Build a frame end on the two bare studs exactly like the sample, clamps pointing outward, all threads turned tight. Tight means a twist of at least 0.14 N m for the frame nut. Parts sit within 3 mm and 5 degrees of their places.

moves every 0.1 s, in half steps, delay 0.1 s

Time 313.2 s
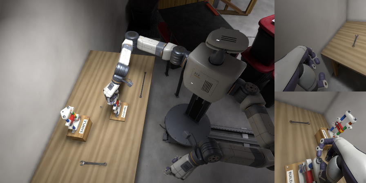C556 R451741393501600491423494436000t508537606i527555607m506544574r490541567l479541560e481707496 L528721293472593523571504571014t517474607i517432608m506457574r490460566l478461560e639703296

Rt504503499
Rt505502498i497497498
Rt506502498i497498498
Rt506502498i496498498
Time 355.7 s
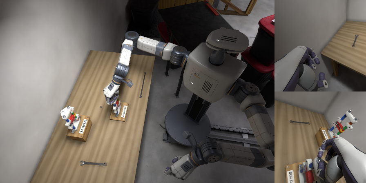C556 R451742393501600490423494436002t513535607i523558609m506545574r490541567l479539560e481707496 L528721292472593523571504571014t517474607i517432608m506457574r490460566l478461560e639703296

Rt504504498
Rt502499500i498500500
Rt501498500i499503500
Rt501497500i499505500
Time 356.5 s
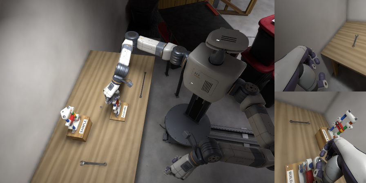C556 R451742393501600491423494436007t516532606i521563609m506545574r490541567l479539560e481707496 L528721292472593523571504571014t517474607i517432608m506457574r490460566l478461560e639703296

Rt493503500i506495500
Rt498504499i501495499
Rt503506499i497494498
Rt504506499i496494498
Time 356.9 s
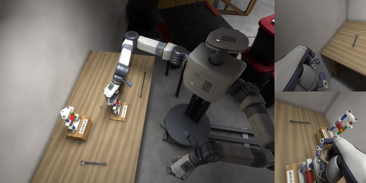C556 R451742393501600491423494436002t507535606i529558608m506545574r490541567l479539560e481707496 L528721292472593523571504571014t517474607i517432608m506457574r490460566l478461560e639703296

Rt504504500i497496499
Rt504503499i497498499
Rt505502499i496498499
Rt506502498
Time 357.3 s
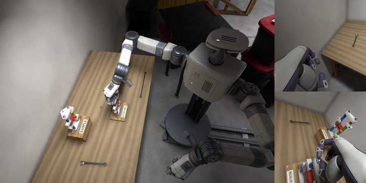C556 R451742393501600490423494436000t509536607i526556609m506545574r490541567l479539560e481707496 L528721293472593523571504571014t517474607i517432608m506457574r490460566l478461560e639703296

Rt506502498i496498498
Rt506503498i496498498
Rt506503498
Rt505503498i497497498
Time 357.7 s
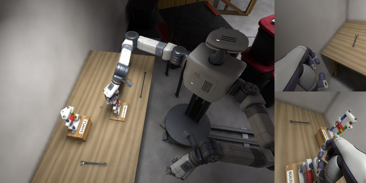C556 R451742393501600490423494436002t515535606i521558609m506545574r490541567l479539560e481707496 L528721293472593523571504571014t517474607i517432608m506457574r490460566l478461560e639703296

hold
Rt502499500i499502500
Rt501497500i499505500
Ri500505500
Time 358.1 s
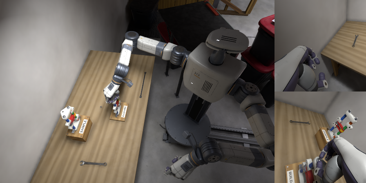C556 R451742393501600491423494436002t518534606i518558608m506545574r490541567l479539560e481707496 L528721292472593523571504571014t517474607i517432608m506457574r490460566l478461560e639703296

Rt497498500i503503500
Rt492500500i507500500
Rt489502500i510497500
Rt491502500i508496500
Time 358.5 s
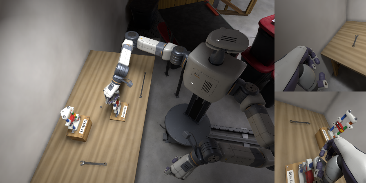C556 R451742393501600491423494436007t514532606i523563608m506545574r490541567l479539560e481707496 L528721292472593523571504571014t517474607i517432608m506457574r490460566l478461560e639703296

Rt496503500i503495499
Rt501505500i498494499
Rt504506499i496493498
Ri497495499
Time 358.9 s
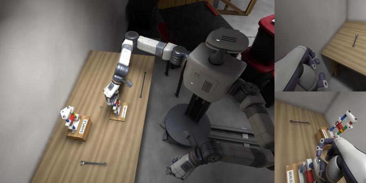C556 R451742393501600491423494436000t508536606i527556608m506545574r490541567l479539560e481707496 L528721292472593523571504571014t517474607i517432608m506457574r490460566l478461560e639703296

Rt504503499i498497499
Ri497498499
Rt505502499
Rt505502498i496498498
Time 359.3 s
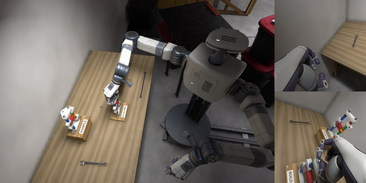C556 R451742393501600490423494436000t510536607i525556609m506545574r490541567l479539560e481707496 L528721293472593523571504571014t517474607i517432608m506457574r490460566l478461560e639703296

Rt506503498
Rt505503498i497498498
Ri498497498
Rt504503498i498497498
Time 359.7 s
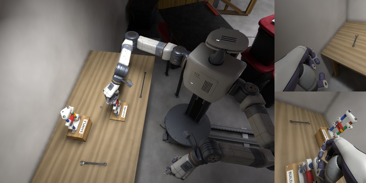C556 R451742393501600490423494436001t514535607i522558608m506545574r490541567l479539560e481707496 L528721293472593523571504571014t517474607i517432608m506457574r490460566l478461560e639703296

Rt502499500i499501500
Rt501498500i500503500
Rt500497500i501505500
R500502500t498498500i502504500
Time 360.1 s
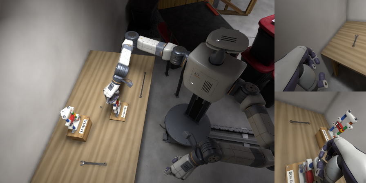C556 R451742393501600491423494436004t516534606i521560609m506545574r490541567l479539560e481707496 L528721293472593523571504571014t517474607i517432608m506457574r490460566l478461560e639703296

Rt495499500i505501500
Rt493501500i507498500
Rt492502500i506496500
Rt496503500i503496500
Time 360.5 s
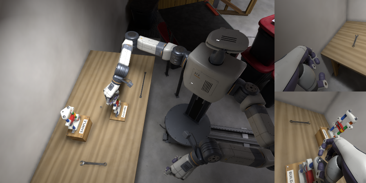C556 R451742393501600491423494436006t511532606i525562609m506545574r490541567l479539560e481707496 L528721292472593523571504571014t517474607i517432608m506457574r490460566l478461560e639703296

Rt500504499i499495499
Rt504506499i497494498
Rt504506499i496494498
Rt504503500
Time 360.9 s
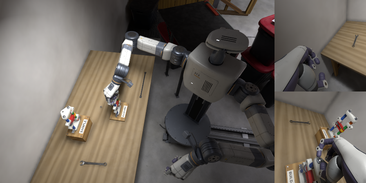C556 R451742393501600491423494436000t509537606i527555608m506545574r490541567l479539560e481707496 L528721292472593523571504571014t517474607i517432608m506457574r490460566l478461560e639703296

Ri498497499
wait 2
Ri498498499
hold
Rt503502498i497498498
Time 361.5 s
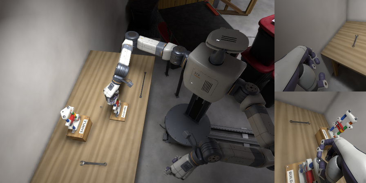C556 R451742393501600490423494436000t510537607i525556609m506545574r490541567l479539560e481707496 L528721293472593523571504571014t517474607i517432608m506457574r490460566l478461560e639703296

hold
R498502500
Rt499498500i502502500
Rt498498500i504504500
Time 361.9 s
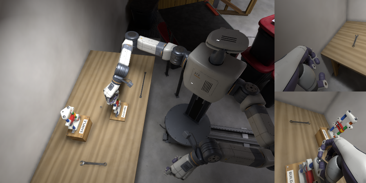C556 R451742393501600490423494436000t511536606i524557608m506545574r490541567l479539560e481707496 L528721292472593523571504571014t517474607i517432608m506457574r490460566l478461560e639703296

Rt497498500
Rt497499500
Rt497500500i502500500
Ri502499500
